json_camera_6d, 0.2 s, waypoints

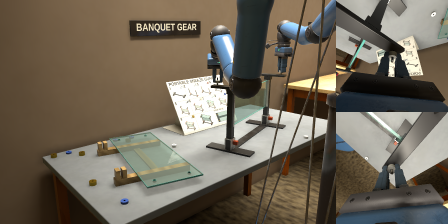R 622 -230 1649, 2 97 25, -17 -25 95, 19. L 224 -149 1361, 8 71 70, -99 0 11, 19. Base. Camera 532, -2 -97 -25
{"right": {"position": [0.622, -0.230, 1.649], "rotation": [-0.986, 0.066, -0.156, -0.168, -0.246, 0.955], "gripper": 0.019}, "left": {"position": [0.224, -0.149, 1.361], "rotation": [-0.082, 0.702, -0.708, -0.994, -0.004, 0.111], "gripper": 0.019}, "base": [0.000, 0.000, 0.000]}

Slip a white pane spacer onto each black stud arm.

{"right": {"position": [0.622, -0.224, 1.651], "rotation": [-0.986, 0.066, -0.156, -0.168, -0.247, 0.954], "gripper": 0.000}, "left": {"position": [0.224, -0.143, 1.361], "rotation": [-0.082, 0.702, -0.707, -0.994, -0.004, 0.111], "gripper": 0.000}, "base": [0.000, 0.000, 0.000]}
